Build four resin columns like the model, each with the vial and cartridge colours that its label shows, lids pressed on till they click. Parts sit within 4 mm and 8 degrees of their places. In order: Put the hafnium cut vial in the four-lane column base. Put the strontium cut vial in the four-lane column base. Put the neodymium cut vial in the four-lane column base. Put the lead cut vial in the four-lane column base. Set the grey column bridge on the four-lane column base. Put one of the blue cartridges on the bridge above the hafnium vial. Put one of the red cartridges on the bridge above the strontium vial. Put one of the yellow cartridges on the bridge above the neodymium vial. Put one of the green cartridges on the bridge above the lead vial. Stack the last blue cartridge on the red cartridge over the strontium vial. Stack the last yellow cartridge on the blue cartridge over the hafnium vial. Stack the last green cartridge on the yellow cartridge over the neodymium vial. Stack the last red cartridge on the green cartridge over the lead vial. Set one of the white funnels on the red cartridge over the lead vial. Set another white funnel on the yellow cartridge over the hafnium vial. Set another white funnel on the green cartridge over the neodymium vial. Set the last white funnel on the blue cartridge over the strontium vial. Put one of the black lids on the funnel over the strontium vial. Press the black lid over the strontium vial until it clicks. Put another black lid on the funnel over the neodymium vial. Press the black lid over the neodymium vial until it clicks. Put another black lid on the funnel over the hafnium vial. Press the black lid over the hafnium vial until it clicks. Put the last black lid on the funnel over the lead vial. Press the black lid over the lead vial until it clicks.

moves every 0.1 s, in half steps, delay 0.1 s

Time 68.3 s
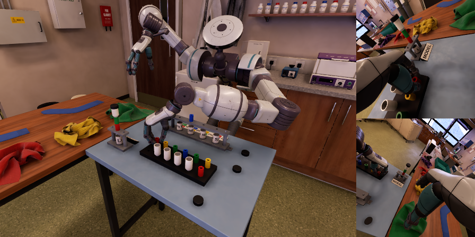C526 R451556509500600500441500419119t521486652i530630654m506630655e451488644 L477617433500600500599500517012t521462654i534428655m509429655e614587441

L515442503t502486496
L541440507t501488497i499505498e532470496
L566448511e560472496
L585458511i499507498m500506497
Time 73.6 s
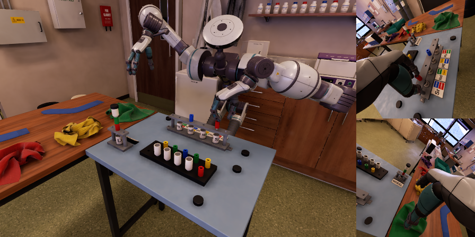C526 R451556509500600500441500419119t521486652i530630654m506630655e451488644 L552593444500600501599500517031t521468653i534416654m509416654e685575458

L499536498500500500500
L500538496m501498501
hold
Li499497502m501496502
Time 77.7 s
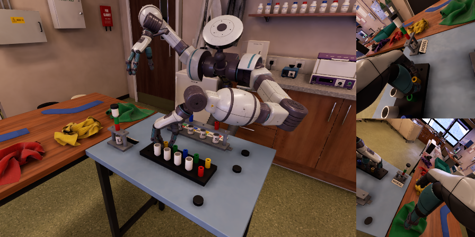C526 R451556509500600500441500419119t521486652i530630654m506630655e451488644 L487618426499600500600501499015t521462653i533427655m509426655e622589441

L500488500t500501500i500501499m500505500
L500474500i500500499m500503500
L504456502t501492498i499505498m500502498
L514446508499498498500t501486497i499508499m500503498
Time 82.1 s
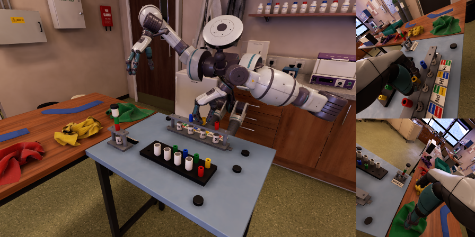C526 R451556509500600500441500419119t521486652i530630654m506630655e451488644 L531601453498600506599501517015t521463653i535428655m509427654e667581449

L500482500t500505500i499490500m500492501
L500466500t500501500
L503454501497500499500t501498500e493476495
L506452503495500499500i500501500e495472496
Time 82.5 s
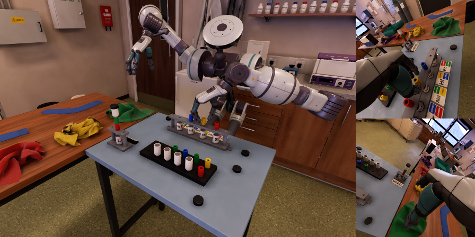C526 R451556509500600500441500419119t521486652i530630654m506630655e451488644 L531598453498600506599501517034t521470653i534416654m509416655e666580449

L515466505492500498500
L524486505492500498500
L525502504
L523508503
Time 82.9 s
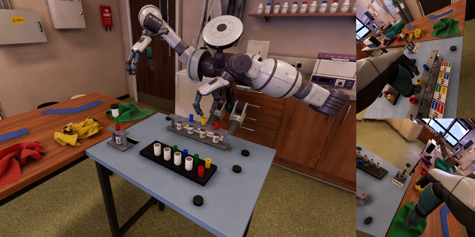C526 R451556509500600500441500419119t521486652i530630654m506630655e451488644 L534591454499600501599501517031t522468653i534416654m509416655e668575449

L514516501
L504522500
L499526498
L497528499
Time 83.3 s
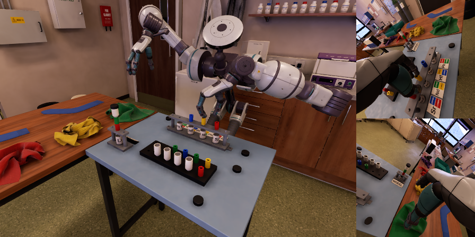C526 R451556509500600500441500419119t521486652i530630654m506630655e451488644 L538594454499600500599501517031t522468653i534416654m509416655e672576451

L497530499
L498534497i500498501
hold
L501528497
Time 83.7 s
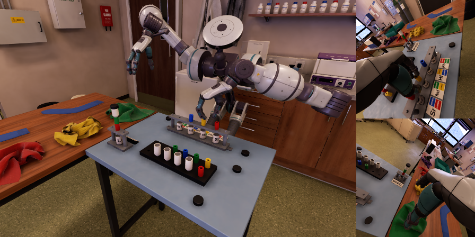C526 R451555509500600500441500419119t521486652i530630654m506630655e451488644 L537596454497600500599503517029t522468653i533419653m509419653e672578451

Li500495502m500496502
hold
L501526497i501494502m500495502
L501514497i501493502
L498498497m500495502
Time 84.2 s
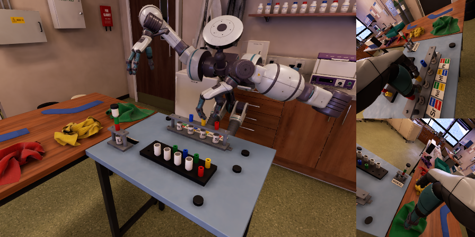C526 R451555509500600500441500419119t521486652i530630654m506630655e451488644 L537596455497600500599503517030t522468653i533418654m509418654e673578451

L490482490500504496500i501494502
L477472481500508496500
L459484464499516498500i500502499m500502499e451494479
L439506445500522500500i500504499
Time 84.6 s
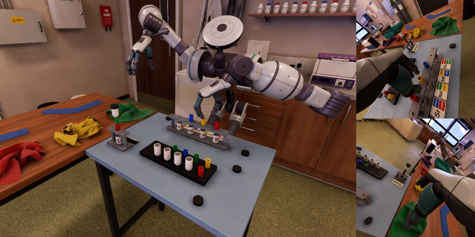C526 R451556509500600500441500419119t521486652i530630654m506630655e451488644 L534592451499600500599501512035t522468653i534412656m509413656e668577449

L430522434500526500500
L426534432499528498500m500501500
L427540433499528498500
L428542435498526501500e419520484
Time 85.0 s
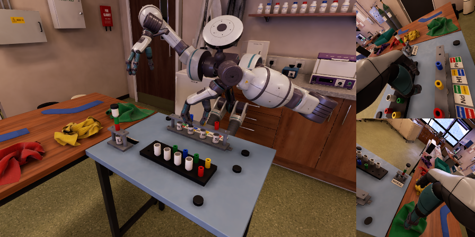C526 R451556509499600500441500419119t521486652i530630654m506630655e451488644 L519597437500600501600500492032t522468653i534416655m509416655e652580444

L431542436498526501500e421514487
L434542437498524501500
L438544441498522501500
L446544450498520501500
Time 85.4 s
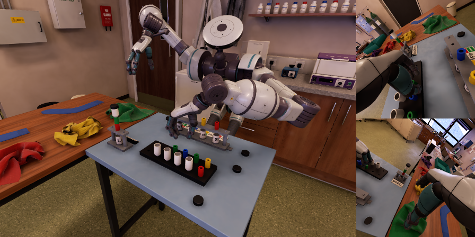C526 R451556509499600500441500419119t521486652i530630654m506630655e451488644 L504607423500600501596500473032t522468653i534416655m509416655e633584441

L467544471498512501500
L491544492
L502530499
L503514501
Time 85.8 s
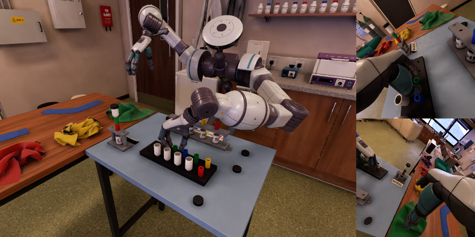C526 R451556509500600500441500419119t521486652i530630654m506630655e451488644 L498616418500600501594500465032t522468653i534416655m509416655e623589441

hold
L500504500
hold
hold
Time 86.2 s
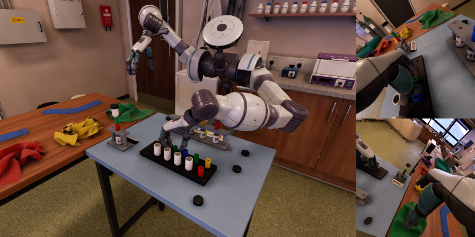C526 R451556509500600500441500419119t521486652i530630654m506630655e451488644 L498617418500600500594500466032t522468653i534416655m509416655e624590441

hold
L501502502t500498501i499505500m500504500
L499504503t500496501i499506500m500506500
L500504500499502498500t500495500i500507500m500506500
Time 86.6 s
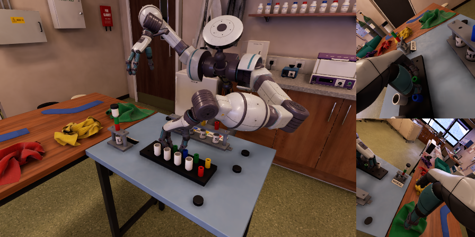C526 R451556509500600500441500419119t521486652i530630654m506630655e451488644 L498618418500600500594500466028t522467654i534419655m509418655e624590441

L500502500t500494500i500506500m500506500
L500500500500500500500t500494500i500506500m500506500
Lt500495500i500507500m500506500
L500500500t499494499i500507499m500506499
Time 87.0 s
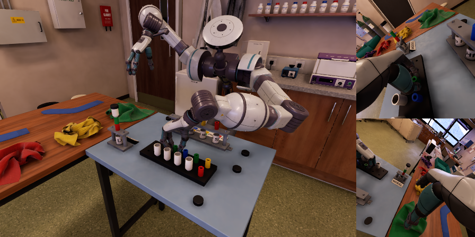C526 R451556509500600500441500419119t521486652i530630654m506630655e451488644 L498618418500600500594500465014t522461654i534426655m509426655e624590441

L500498500t500499499i500501499m500506499
L500488500t500494499i499504499m500502499e502488499
L501472502t501488497i499507498m500503498e501480497
L501454509500498500500t501485496i499508498m500504498e502474496
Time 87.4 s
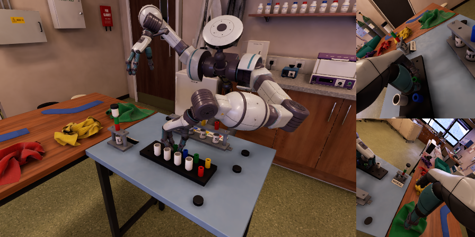C526 R451556509500600500441500419119t521486652i530630654m506630655e451488644 L498616418500600500594500465011t521460654i534428655m509429655e624590441

L501442522500494500500m500505498e505478497
L505442553500486500500t502487496e522480499
L508454583501478502500i498508497e537484500
L510464598501474502500t502487496m499506497e544482500
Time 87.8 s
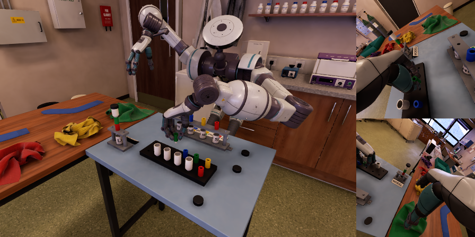C526 R451556509500600500441500419119t521486652i530630654m506630655e451488644 L499605426500600500596500473009t521458653i535429655m509429655e626585440

L511468604503472501500t502485496i498509497
L510472605503472501500t502483495i498510497m499507497
L509478603503472501500t502482495
L509482603504472500500m500507497
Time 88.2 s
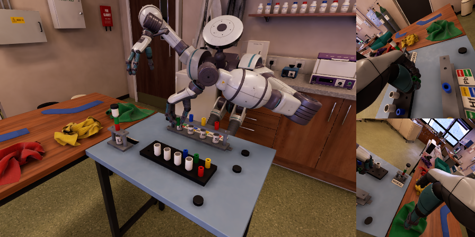C526 R451556509500600500441500419119t521486652i530630654m506630655e451488644 L501598452499600501600501496008t521458653i535429655m509430654e634580441

L508484599504472500500e502480499
L507490584503476501500e495480499
L506494566502482499500
L503502542502490499500
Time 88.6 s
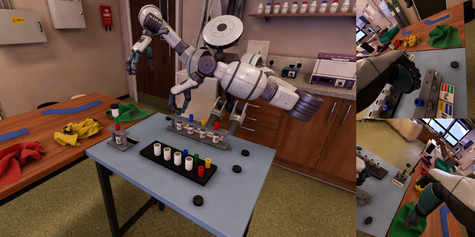C526 R451556509500600500441500419119t521486652i530630654m506630655e451488644 L503595469499600502599501513008t521458653i535429656m509429654e634577440

L502504520t503484495i497511496
L501504506
Lt502488497i497509497m500504498
hold
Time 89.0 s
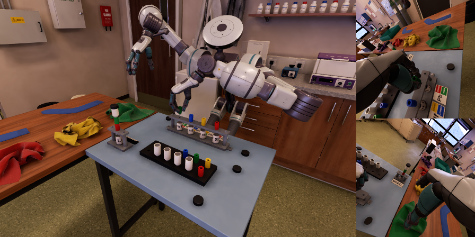C526 R451556509500600500441500419119t521486652i530630654m506630655e451488644 L503596473499600502599501516008t522458653i535429655m509430654e633577440

hold
L500500500500498500500
hold
hold
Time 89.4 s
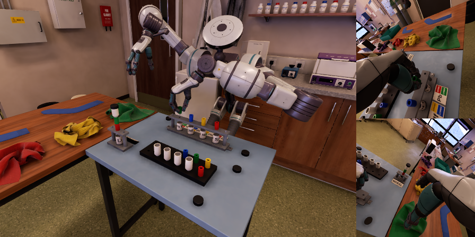C526 R451556509500600500441500419119t521486652i530630654m506630655e451488644 L503596473499600502599501517009t522458654i534428656m509429654e633577440

L497508499
L497516499501500497500
L498522501
L498522501
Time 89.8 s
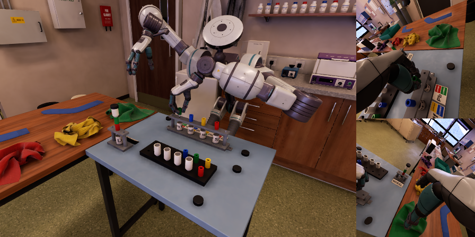C526 R451556509500600500441500419119t521486652i530630654m506630655e451488644 L503598473500600503599500517009t522458654i534428656m509429654e633578440

L500522500
L502518499t503486496
L500516500t503485495i498510496m499505498
Lt503483495i497511496m499506498
